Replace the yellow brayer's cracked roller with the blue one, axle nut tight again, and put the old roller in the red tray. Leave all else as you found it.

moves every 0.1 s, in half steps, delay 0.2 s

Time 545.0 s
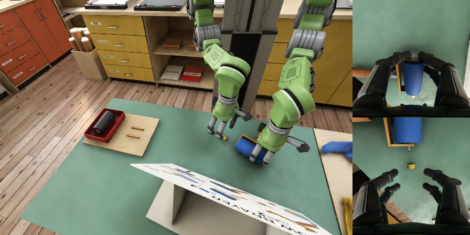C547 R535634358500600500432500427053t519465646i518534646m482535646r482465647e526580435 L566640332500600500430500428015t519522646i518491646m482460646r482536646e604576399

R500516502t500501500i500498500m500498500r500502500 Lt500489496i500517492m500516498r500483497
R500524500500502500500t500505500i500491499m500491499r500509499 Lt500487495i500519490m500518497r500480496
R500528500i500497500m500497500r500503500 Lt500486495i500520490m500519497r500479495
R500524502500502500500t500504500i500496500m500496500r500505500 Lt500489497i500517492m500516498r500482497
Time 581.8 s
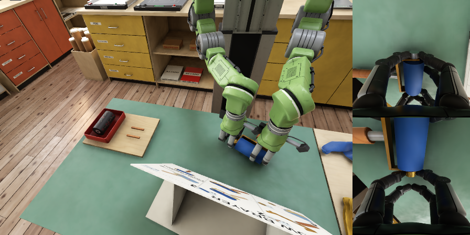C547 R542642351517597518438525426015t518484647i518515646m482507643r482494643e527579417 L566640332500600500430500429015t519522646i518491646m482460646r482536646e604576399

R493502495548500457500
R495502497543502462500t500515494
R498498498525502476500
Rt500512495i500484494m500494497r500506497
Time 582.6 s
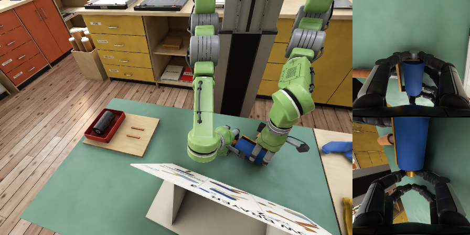C547 R541642350549569553456572446016t518484647i518516647m482508643r482493643e518570389 L566640332500600500430500429015t519522646i518491646m482461646r482536646e604576399

hold
R500496500 Lt500488497
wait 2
Rt500507497i500490496m500499499r500501499
Ri500491497m500500499r500499500
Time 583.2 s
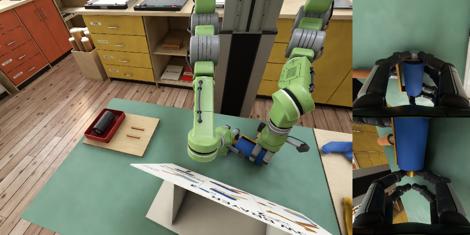C547 R541641350549570553456572446016t518484647i518516647m482508644r482492644e518570389 L566640332500600500430500428015t519522646i518491646m482461646r482536646e604576399

Rt500503499i500495499m500501500r500499500
Rt500499500i500499500m500500501r500500501
R500498502490500508500i500501500m500501501r500499500
R503496503473500525500t500498500i500501499m500502500r500498500
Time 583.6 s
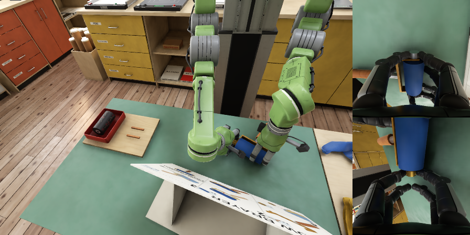C547 R541641350549570552456572446018t518483647i518517647m482509644r482492644e518570389 L566640332500600500430500428015t519522646i518491646m482461646r482536646e604576399

R506494509461500535500t500498500i500502499m500503500r500497500
R508492510456500541500t500498500i500503500m500504500r500496500
R509496512450500550500t500496499i500505500m500508501r500492501
R509498512439500559500t500498500i500503500m500508502r500491502
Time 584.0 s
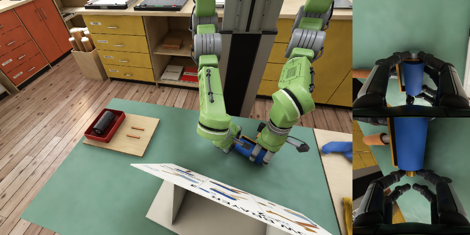C547 R542641350530590531442543431022t518480647i518518647m482511644r482490644e524576408 L566640332500600500430500429015t519522647i518491646m482461646r482536646e604576399

R511498512430498565500m500508502r500492502
R511500512427498568500r500495502
R509504514424500572500r500497501
R509508512422500575500
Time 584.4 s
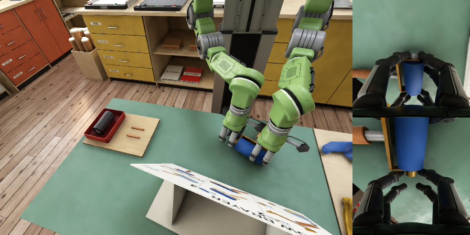C547 R542641351484597483437477425027t518478647i518521647m482520646r482481646e529588435 L566640332500600500430500429015t519522647i518491646m482461646r482536646e604576399

R508506508440498554500
R505502503471498525500
Rm500501500e497528507
Re498526502
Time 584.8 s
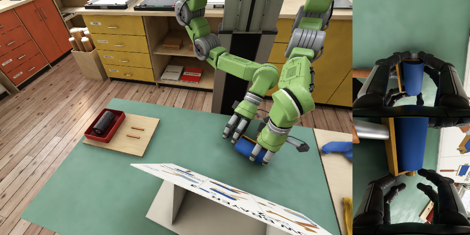C547 R543640352451570448456429445027t518478647i518521647m482520646r482479646e527595446 L566640332500600500430500429015t519522647i518491646m482461646r482536646e604576399

R500502502
hold
hold
hold
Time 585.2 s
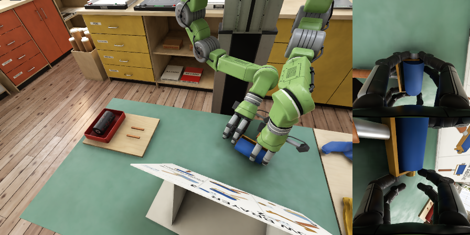C547 R543641352451570448456428445027t518478647i518521647m482521646r482479646e527597446 L566640332500600500430500429015t519522647i518491646m482461646r482536646e604576399

Rt500504500i500497500m500497500r500503500
Rt500506500i500495500m500496500r500504500
Rm500496500r500504500 Lt499487495
Rt500505500i500495500m500496500r500504500
Rt500500499i500495500m500496500r500504500
R500498500505500495500t500504498i500496498m500497499r500503499
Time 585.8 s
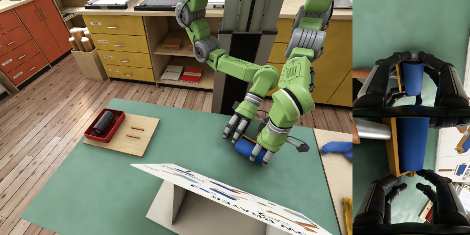C547 R543641352451570448456429445019t518483647i518518647m482517646r482483646e527597446 L566640332500600500430500429015t518522646i518491646m482461646r482536646e604576399

R495496497532500470500t500509496i500489495m500491496r500509496
R492494494563500443500t500515494i500483492m500485493r500515493
R492494492576500430500t500515494i500481492m500485493r500516493
R492494490578500427500m500490496r500510496
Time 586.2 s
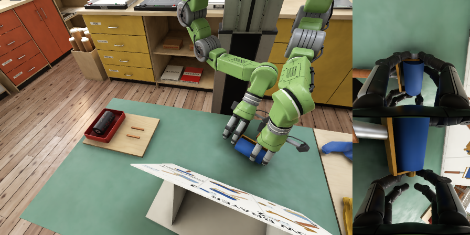C547 R542641352468589467443454432016t518484646i518516646m482509643r482492643e529594441 L566640332500600500430500429015t518522646i518491646m482461646r482536646e604576399

R489496488575500430500i500481492
R489498488571500433500e471436361
R490500490563500441500e466442366
R492500494553500451500e465454381
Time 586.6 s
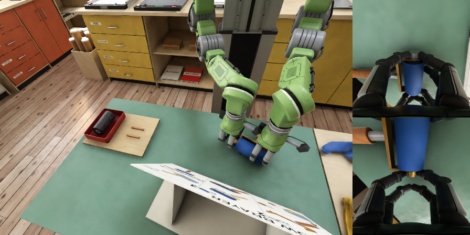C547 R542642351518596520438527426015t518485646i518516646m482506642r482494642e526581415 L566640332500600500430500429015t518522646i518491646m482461646r482536646e604576399

R495500495546502457500
R495500497539502465500i500482493m500493497r500507497
R498498498522500479500i500483493m500494497
Rt500512495i500485494m500496498r500505498
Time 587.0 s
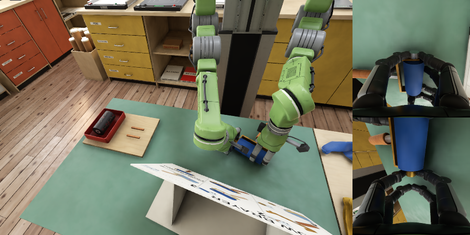C547 R541642350547572551454569444015t518485646i518515646m482506642r482494642e519571392 L566640332500600500430500428015t518522646i518491646m482461646r482536646e604575399

Rt500510496i500486495m500497499r500503499
Rt500512495i500484494m500495498r500505498
Rt500511496i500485494m500496498r500504498
Rt500507498i500490497m500501501r500499501
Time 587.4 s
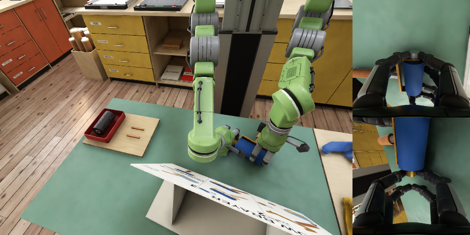C547 R541641350549570553457572445015t518485646i518516646m482507643r482494643e518570389 L566640332500600500430500428015t518522646i518491646m482461646r482536646e604575399

Rt500505499i500494498m500502501r500498501
Rt500502499i500498499m500501500r500499500
R500496502497500503500t500500499i500500499m500499499r500501499
R501496504481500517500t500499499i500501500m500500499r500500499
R503494505464500533500t500498500i500501500m500501500r500499500
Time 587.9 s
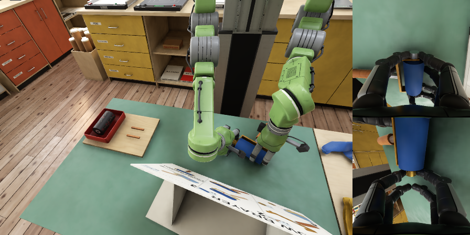C547 R541641350548570552456571445018t518484647i518517646m482508643r482493643e518571390 L566640331500600500430500428015t518522646i518491646m482461646r482536646e604575399

R506492509458500540500t500498500i500503500m500503500r500497500
R508494510451500546500t500497500i500504500m500504500r500496500
R511498512442500554500
R511498512434500562500i500501500m500503501r500497501
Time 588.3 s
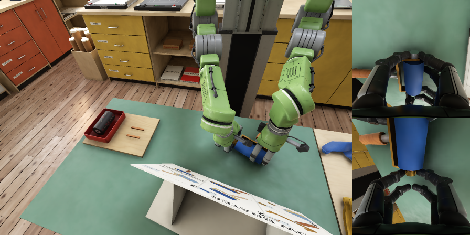C547 R542641351525593526440536428023t518480647i518519646m482510643r482491643e525578412 L566640332500600500430500429015t518522646i518491646m482461646r482536646e604575399

R509500512427500568500m500505502r500493502
R509504514424500572500m500506502r500493502
R509506514422500575500m500506502r500493502
R508506510430498565500m500505502r500495502
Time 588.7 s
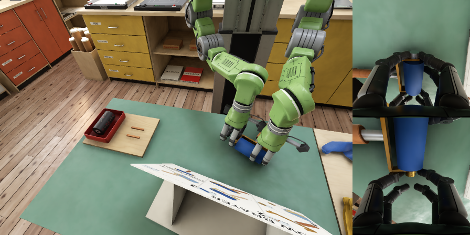C547 R542641352476594475439465428026t518479647i518521646m482515644r482485644e529591439 L566640332500600500430500429015t518522646i518491646m482461646r482536646e604575399

R507504505459496536500m500504502r500496502
R502502502484498512500i500501500
Re502520500
Rr500499500
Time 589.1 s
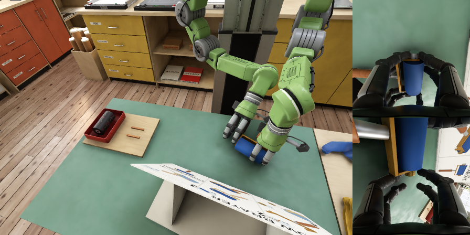C547 R543640352452570447456428446026t518479647i518521646m482520646r482480647e527596447 L566640332500600500430500429015t518522646i518491646m482460646r482536646e604575399

Re503514495
hold
R500500502
Rt500504500i500497500m500496500r500504500
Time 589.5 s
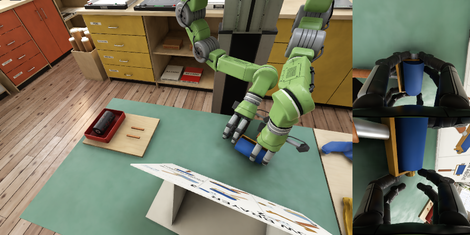C547 R543641352451570447456428446027t518479647i518521646m482521647r482479647e527598447 L566640332500600500430500429015t518522646i518491646m482460646r482536646e604575399

Rt500505500i500496500m500495500r500505500
Rt500505500m500495500r500505500
R500500502502500500500t501500500i500496501m500495500r500505500
Rt500499500i500496501m500497500
Rt500502500i500498500m500499500r500501500
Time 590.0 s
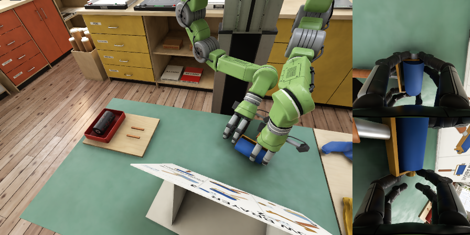C547 R543641352452570448456429445020t518482647i518518646m482516647r482484647e527598447 L566640332500600500430500429015t518522646i518491646m482461646r482536646e604575399

R500498500510500492500t500507498i500494498m500494498r500506498
R495496497539502465500t500511496i500489495m500489495r500511495e510488471
R492494492565502440500r500510496
R491494488576500430500t500507498m500494498r500506498
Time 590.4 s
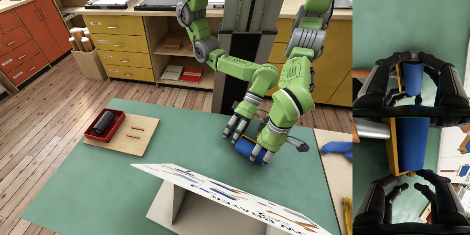C547 R543641352460581458448442437017t518484647i518517647m482510645r482490645e528597444 L566640332500600500430500429015t518522646i518491646m482461646r482536646e604575399

R491494488578500429500t500508497i500488495m500496498r500504498
R489496488573500432500t500509497i500486495m500494498r500506498 Lt501487495i499519490m499519497r499479495
R490498490568500436500t500511495i500484494m500492496r500508496e470438367
R492500492559500444500t500513494i500483493m500490495r500509495 Li499519491m499519497r499479495
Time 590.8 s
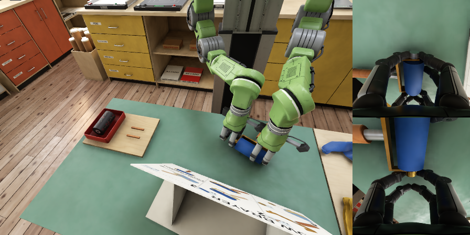C547 R542641351508599510436512424016t518484647i518516646m482506643r482493643e528585421 L566640332500600500430500429015t518522646i518491646m482461646r482536646e604575399

R492500494553502451500t500514494r500510495e464452383
R495502495548502457500t500513495i500485494m500492496r500508496
R495500495537500465500t500511496i500486495m500493497r500506497
R498496498518500482500t500513495i500485494m500492496r500508496
